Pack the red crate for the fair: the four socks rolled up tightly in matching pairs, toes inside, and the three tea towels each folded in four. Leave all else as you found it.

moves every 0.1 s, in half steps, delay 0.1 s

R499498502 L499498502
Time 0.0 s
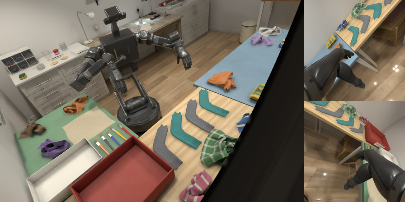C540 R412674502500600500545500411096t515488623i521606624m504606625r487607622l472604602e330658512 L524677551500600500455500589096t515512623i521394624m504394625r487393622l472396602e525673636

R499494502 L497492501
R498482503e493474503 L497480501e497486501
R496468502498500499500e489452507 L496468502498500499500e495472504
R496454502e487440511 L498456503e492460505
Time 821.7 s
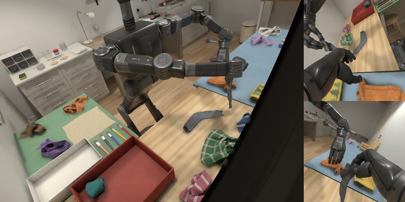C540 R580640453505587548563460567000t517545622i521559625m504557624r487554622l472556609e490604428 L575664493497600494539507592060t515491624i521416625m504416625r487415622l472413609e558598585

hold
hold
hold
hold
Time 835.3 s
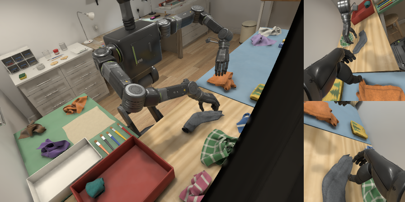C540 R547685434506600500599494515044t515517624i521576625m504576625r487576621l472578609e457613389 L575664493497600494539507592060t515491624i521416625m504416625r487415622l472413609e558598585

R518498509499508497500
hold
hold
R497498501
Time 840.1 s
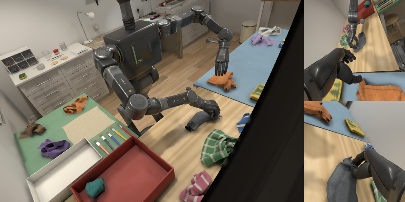C540 R552699435519598501598481505002t516542622i522559625m504559625r487554622l472556609e454631394 L575664493497600494539507592060t515491624i521416625m504416625r487415622l472413609e558598585

R487466499
R486466496499500502500e498474485
R485468498e499474486
R485468498e497474486
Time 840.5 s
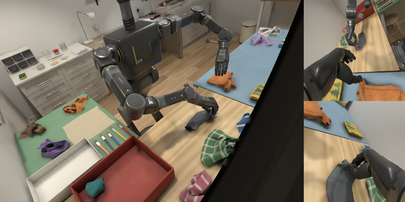C540 R549692435518598501598482505002t517542622i522559625m504558625r487554622l472556609e452628391 L575664493497600494539507592060t515491624i521416625m504416625r487415622l472413609e558598585

R485470498e493480489
R488472497
R489480498501500503500
R490486497
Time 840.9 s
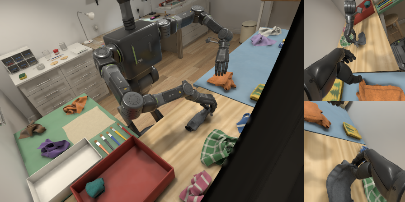C540 R546686434518598501598482505002t517542622i522559625m504558625r487554622l472556609e450623388 L575664493497600493539507592060t515491624i521416625m504416625r487415622l472413609e558598585

R494490499
hold
hold
hold
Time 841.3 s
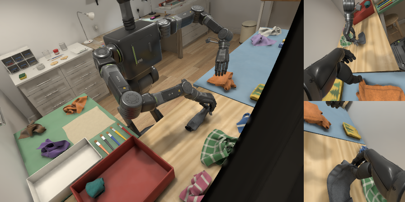C540 R545684434517599501598483505002t517542622i522559625m504558625r487554622l472556609e450622388 L575664493497600494539507592060t515491624i521416625m504416625r487415622l472413609e558598585

hold
R492490498
R487480494500502500500
R480468490
R477460488499502502500
R474452485501502503500
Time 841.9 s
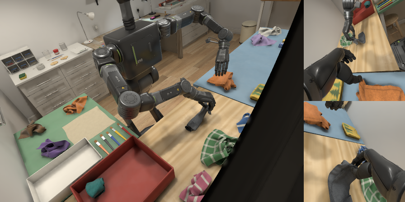C540 R543681433517599501599483504002t517542622i522559625m504558625r487554622l472556609e448620386 L575664493497600494539507592060t515491624i521416625m504416625r487415622l472413609e558598585

R474448485501502503500
R475448483501502503500
R478448482500502504500e486456485
R478446482500502504500e485456486
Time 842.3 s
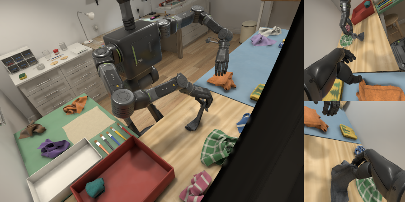C540 R538671430515599501599485503002t517542622i522559625m504558625r487554622l472556609e444613382 L575664493497600493539507592060t515491624i521416625m504416625r487415622l472413609e558598585

R479446480499504502500e482456487
R479444480499504502500
R478444478501502503500
R481444477501502503500
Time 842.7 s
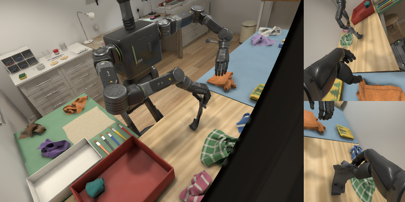C540 R534660426513599500599487500002t517542622i522559625m504558625r487554622l472556609e440603379 L575664493497600493539507592060t515491624i521416625m504416625r487415622l472413609e558598585

R485446479501502503500
R491448483501502503500
R499452486501502503500
R513460487499504502500
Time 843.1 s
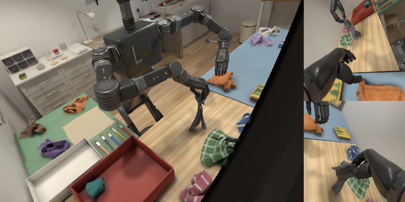C540 R531648422511599500599489499002t517542622i522559625m504558625r487554622l472556609e436596377 L575664493497600494539507592060t515491624i521416625m504416625r487415622l472413609e558598585

R524466487
R527476486500502500500
R521484489e516482505
R510490495e510486503
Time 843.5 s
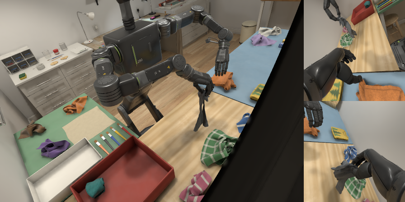C540 R536641419510599500599490497002t517542622i522559625m504558625r487554622l472556609e438592378 L575664493497600493539507592060t515491624i521416625m504416625r487415622l472413609e558598585

Re503494502
hold
hold
hold
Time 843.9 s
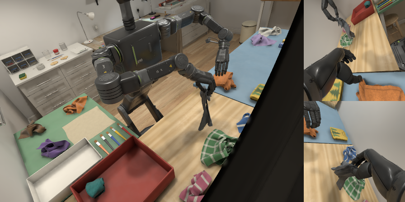C540 R537640418510599500599490497002t517542622i522559625m504558625r487554622l472556609e439590379 L575664493497600494539507592060t515491624i521416625m504416625r487415622l472413609e558598585

hold
hold
R516498505
R535498512500502500500
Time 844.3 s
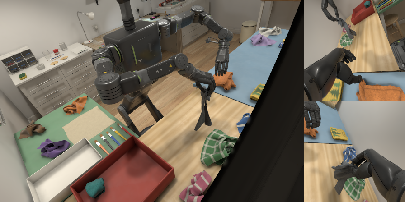C540 R537640418510599500599490497002t517542622i522559625m504558625r487554622l472556609e439590379 L575664493497600493539507592060t515491624i521416625m504416625r487415622l472413609e558598585

R554500519
R564500525500502500500
R563498526500504500500
R556498527
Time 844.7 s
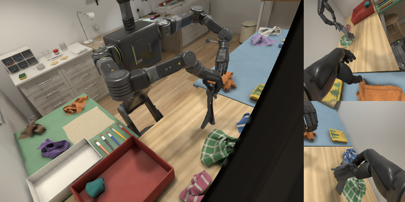C540 R548641422510600500599490496002t517542622i522559625m504558625r487554622l472556609e450591383 L575664493497600494539507592060t515491624i521416625m504416625r487415622l472413609e558598585

R546498525499502497500i499489496
R538500523499502497500
R529500518498504499500
R520500514e524492519
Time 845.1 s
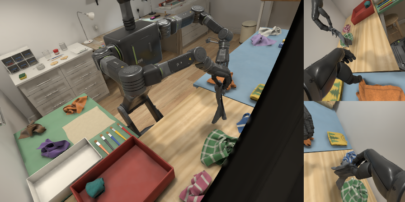C540 R559641427510599499599490494002t516542622i521559625m504558625r487554622l472556609e460592389 L575664493497600494539507592060t515491624i521416625m504416625r487415622l472413609e558598585

R508502510501502498500 Le500500500
R499508506501502498500
R481526508
R470532510
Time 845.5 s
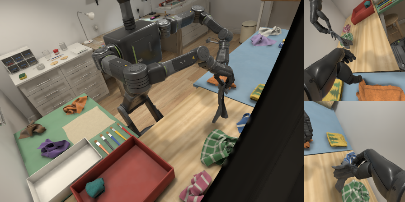C540 R562643430510600499599490492002t516542622i521559625m504558625r487554622l472556609e464593392 L575665493497600494539507592060t515491624i521416625m504416625r487415622l472413609e558598585

R463538508499498502500
R460532504500496504500e482508487
R456524499501494505500e477502484
R453524497500494507500e474504482
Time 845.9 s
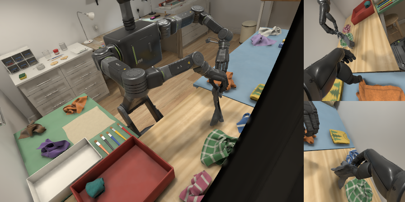C540 R555650431509600499599491493002t516542622i521559625m504558625r487554622l472556609e460596389 L575664493497600494539507592060t515491624i521416625m504416625r487415622l472413609e558598585

R450522498500494507500e474506485
R450524498500494507500e474508485
R454524498500492507500e478504487
R456530499499490509500
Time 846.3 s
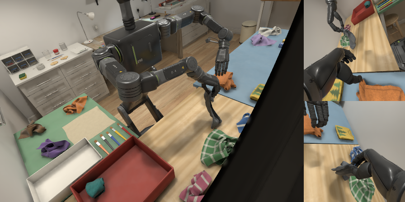C540 R545655431504600500600496497002t516542622i521559625m504558625r487554622l472556609e454597385 L575664493497600493539507592060t515491624i521416625m504416625r487415622l472413609e558598585

R459526499499490509500
R458530500500490512500
R458532500500490512500r500499500
R461530500500490512500
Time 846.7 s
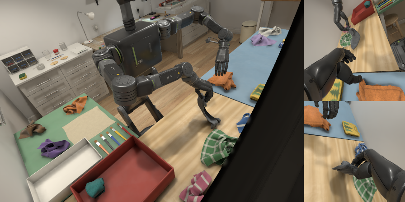C540 R536662431497600499600503504002t517542622i521559625m504558625r487554622l472556609e450598383 L575664493497600493539507592060t515491624i521416625m504416625r487415622l472413609e558599585

R461532500500490512500
R461530500498488511500
R461530500498488511500
R460532497498490511500
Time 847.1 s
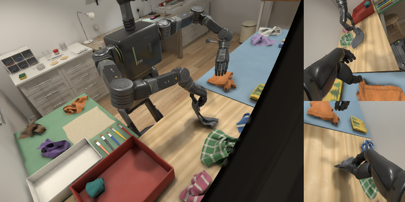C540 R528669431489599498599511512002t517542622i521559625m504558625r487553622l472556609e447600382 L575664493497600494539507592060t515491624i521416625m504416625r487415622l472413609e558599585

R460532497500490512500t500513495e490500497
R460532497497488512500
R461530495497488512500
R458532496496488514500
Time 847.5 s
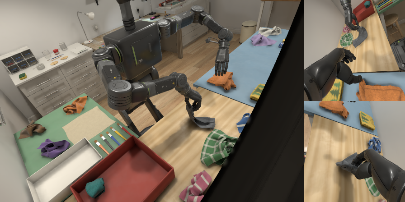C540 R520676430481598495596519520002t517542622i521559625m504558624r487553622l472556609e445601381 L575664493497600493539507592060t515491624i521416625m504416625r487415622l472413609e558598585

R459528494496488514500m500495499l501499500
R459530494496488514500
R462530493496488511500
R459530494496488511500t500514495i499488496
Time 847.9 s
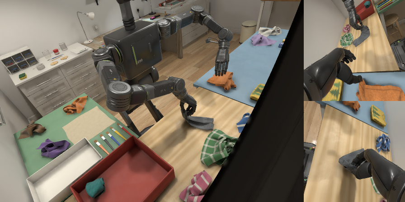C540 R511682429472596491591529528002t517542622i521559625m504557625r487553622l473555609e443602380 L575664493497600494539507592060t515491624i521416625m504416625r487415622l472413609e558598585

R462526493497490512500
R466524494497492512500r500499500
R474518493497492510500t500515494i499488496m501495498l500499500
R481512496499494506500
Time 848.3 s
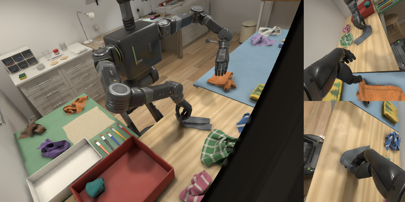C540 R503689427464592486586538534001t517541623i521559625m504557625r487553622l473555609e442604380 L575664493497600493539507592060t515491624i521416625m504416625r487415622l472413609e558598585

R489506498i499487496r500499500
hold
Rl500499500
Rt500516494m500495498
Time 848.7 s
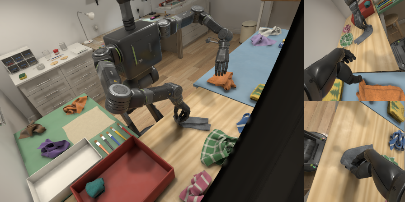C540 R501690427462591484584541536001t517541623i521558626m504556625r487551622l473553609e442605380 L575664493497600493539507592060t515491624i521416625m504416625r487415622l472413609e558598585

hold
R498498499
Rr500499500 L497498498t500498500i500502500m500502500r500501500l500502500
R497496498499498497500l500499500 L490500485500504500500t500495500i500505500m500505500r500505500l500506500
R496492500500496496500t500515494 L485504467500510500500t500495500i500505500m500505500
R496488500503492495500 L476508446500518500500t500495500i500505500m500505500r500505500l500505500
R494486499504492493500 L468512429500524500500t500496500i500504500m500504500r500505500
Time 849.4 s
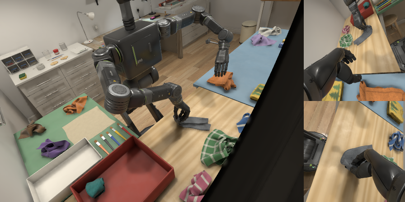C540 R500690427464592484584540537001t517541623i521558626m504556625r487551622l473552609e441604380 L574665490497600494542507590052t515487624i521420625m504420625r487418622l472418609e560598582

R494484499505492491500t500514494 L464516420500526500500i500502500m500501500
R494484499505490491500 L462518416500528500500t499500500m500501500r500501500
R494486499504492493500 L460520420500530500500t500499500i500501500m500501500r500501500e539516409
R495490501503494495500 L460520422498530499500t500492499i500505499m500503499e532514407
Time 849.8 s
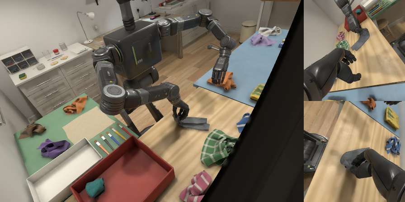C540 R500687426470594485584533544001t517541623i521559626m504556625r487551622l473552609e437603378 L567669474495600495558507581046t515484624i521423625m504423625r487423622l472421609e569602567

R496494502 L463520426498530499500t500499500i500501500m500501500e525516412
L461522432500530500500i500499500e519520411
L461524437500530500500
L463522441498530499500
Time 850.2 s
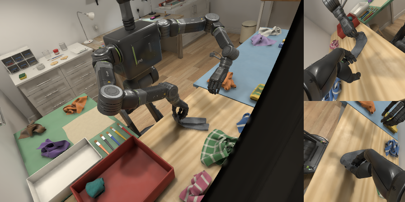C540 R500686427473595485583531546001t517541623i521559626m504556625r487551622l473552609e435603378 L559674458494600496575507566042t515481624i521425625m504424625r487423622l472421609e575606547

L463522445498530499500
L464524451499532497500
L463524457501532498500
L465522458500532500500e489516426
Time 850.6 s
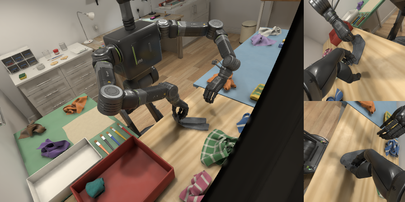C540 R500686427473595485583531546001t517541623i521559626m504556625r487551622l473552609e435603378 L552679446494600497588507547044t515483624i521424625m504424625r487423622l472421609e575611530

L465524461500532500500e485516423
L466524463498534499500e481518423
L467526466498534499500
L471528466500534500500
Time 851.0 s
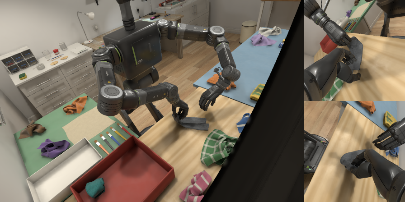C540 R499686426473595485583531546001t517541623i521559626m504556625r487551622l473552609e435603378 L545685438493600499597507524044t515483624i521424625m504424625r487423622l472421609e572615514

L475534471500532500500
L475538476500532500500
L480542483498526499500
L482546487498518499500
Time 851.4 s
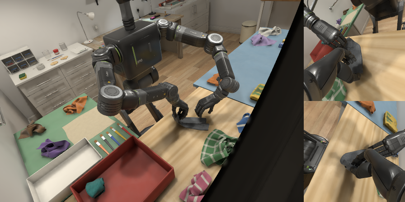C540 R499686426473595485583531546001t517541623i521559626m504556625r487551622l473552609e435603378 L539692431492600500600508500044t515483624i521424625m504424625r487423622l472421609e566620499

L489544491501508498500
L493536496501502498500t500498500i500501500m500502500r500502500l500502500
L498522499500500500500m500501500l500503500e488508488
L500508500498500503500t501492499i500504499m500502499r500506500l500506500
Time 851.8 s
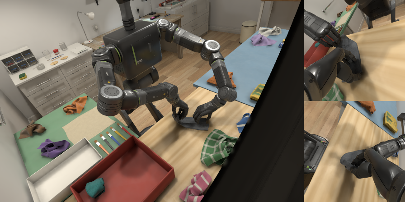C540 R499686426473595485583531546001t517541623i521559626m504556625r487551622l473552609e435603378 L537702429493600501599507491044t515483624i521424625m504424625r487424622l472421609e560626493

L499506502500500504500t501486498i500507499m500504499l500506500
L498506503501500505500t500482497i500508499
L496506502501500505500i500507499m500504499r500502500
L498504503500500507500t500489498i500506500m500505500r500504500l501503500
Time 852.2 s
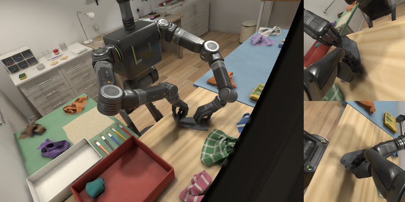C540 R499686426473595485583531546001t517541623i521559626m504556625r487551622l473552609e435603378 L537703429491600501599509491028t516472623i521430624m504428624r487429622l472427609e559626492

R497498501498500499500 Lt500494499i500505500m500505500r500505500l501504500
L498502503500500504500t500495499i500505500m500505500r500505500l500505500
R499498502 L499500502501500505500t500495499i500505499m500505499r500505500l500505500
L501500503501500505500t500495499i500505499m500505500r500504500l500505500
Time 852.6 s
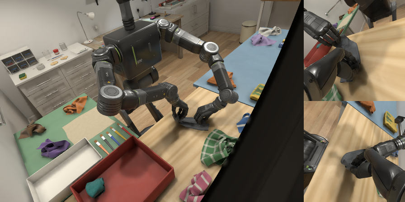C540 R499686426473595485583531546001t517541623i521559626m504556625r487551622l473552609e435603378 L537703429487599501599513491011t516461621i521437624m504433624r487434622l473431609e558628491

L501502503500500504500m500504500r500504500
L501500503500498504500t500497500i500503500m500504500r500503500l500503500
L501500503i500503500r500503500l500503500
L501502503502500504500t500496499i500504499m500504500r500503500
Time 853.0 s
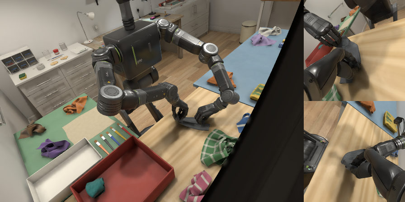C540 R499686426473595485583531546001t517541623i521558626m504556625r487551622l473552609e435603378 L536703429483598501598517491003t516458620i521441624m504437624r487438622l473436609e557629491

Lt501495499i500504499m500504500r500503500l500503500
Li500505499
Lm500503500r500502499l500502500
Lt501494498i499506499m500504500r500503499l500502500
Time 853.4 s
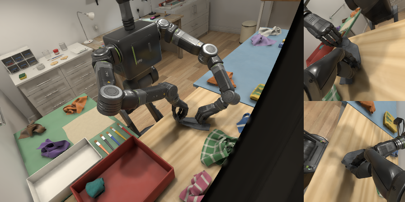C540 R499686426473595485583531546001t517541623i521558626m504556625r487551622l473552609e435603378 L536703429481598502598519491000t516457621i521442624m504441624r487442622l472441609e556629490

Ll500502500
Li499506498l500502500
Lt501493498i500507498m500504500r500502500l500502500
L503502502m500503499
hold
Lt501492497i499508497m500504499r500502500l500501500
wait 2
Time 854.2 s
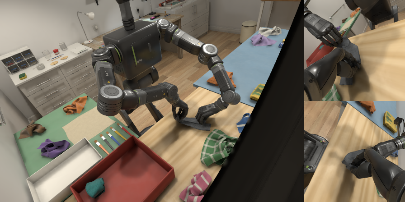C540 R499686426473595485583531546001t517541623i521558626m504556625r487551622l473552609e435603378 L537703429481598502598520491000t516456622i521442625m504444624r487446621l472444609e556629490

Ll500501500
R500498504
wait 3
L500494504
L498484503500502500500
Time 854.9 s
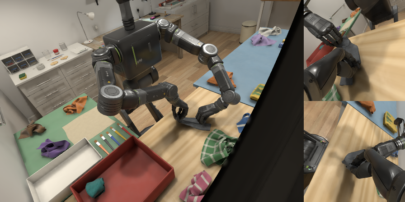C540 R499686427473595485583531546001t517541623i521558626m504556625r487551622l473552609e436603378 L537703429481598502598519491000t515456622i520442625m504444624r487447621l472445609e556629490

L496472502
L493464500500504500500i500509497
L492464498500506500500
L488464493500508500500
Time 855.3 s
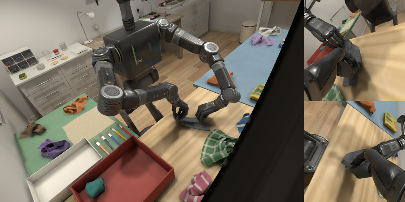C540 R499686427473595485583531546001t517541623i521558626m504556625r487551622l473552609e436603378 L536699429481598502598519490000t515456622i520442625m504445624r487447621l472445609e558627491

L480466486500512500500t501491497r500501500
L475472480500516500500e482482464
L475486471500516500500m501502499l500501500
L479500469500514500500m501503499
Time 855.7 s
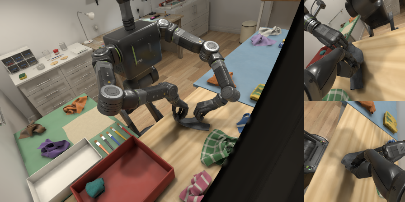C540 R499686427473595485583531546001t517541623i521558626m504556625r487551622l473552609e436603378 L533692426481598504596519481000t516456622i521442625m504445624r487447621l472445609e557624487

L490512470499512497500
L498520476499510497500m500503499
L503526488499506495500
L505528496497502493500t501491496
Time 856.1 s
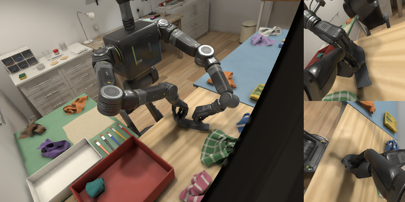C540 R499686427473595485583531546001t517541623i521558626m504556625r487551622l473552609e436603378 L530694419482598506594519472000t516456622i521442625m504445624r487448621l472446609e546625476

L506524501497500493500
L505516503499500495500
L502508504499500495500
L501502503498500496500
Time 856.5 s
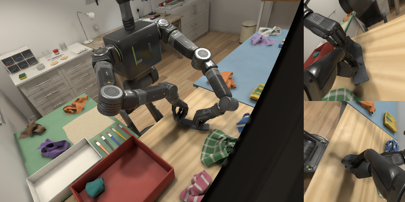C540 R499686427473595485583531546001t517541623i521558626m504556625r487551622l473552609e436603378 L532700419486599505595515471000t516456622i521442625m504445624r487448621l472446609e543627473

L501498503t500496499i500507498m500501500r500498500l500498500
L503496502t499504501i500502499m500497500r500494500l500494500
L504496500t499514502i500494500m500491501r500492500l500489500
L504496500t499510502i500498500m500495501l500494500
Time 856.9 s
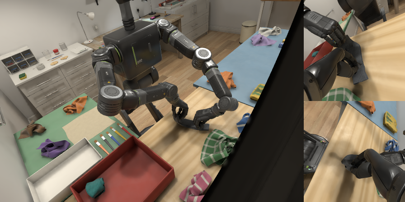C540 R499686427473595485583531546001t517541623i521558626m504556625r487551622l473552609e436603378 L532700419488599504595513471000t516457622i521442625m504445624r487446621l472444609e544626474

L504496500t500513502i500492501m500492501r500491500l500492500
L504494500t500505500i500497500m500498500r500495500l500497500
L504494500t500508500i500492500m500492500r500491500l501492500
L504496500t500501500i500499500m500499500r500499500l501498500
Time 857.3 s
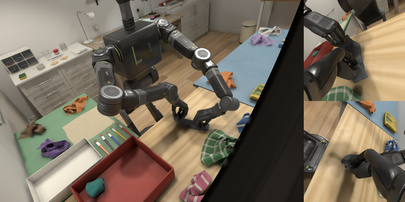C540 R499686427473595485583531546001t517541623i521558626m504556625r487551622l473552609e436603378 L533700418488599504595513471019t515470624i521436625m504436625r487436621l472434609e542626473

L504496500t500506500i500494500m500494500r500494500l500494500
L504494500t500507500i500494500m500494500r500494500l500493500
L506478501499496497500
L510460503499492497500t500500501i500501500m500501500r500501500l500501500
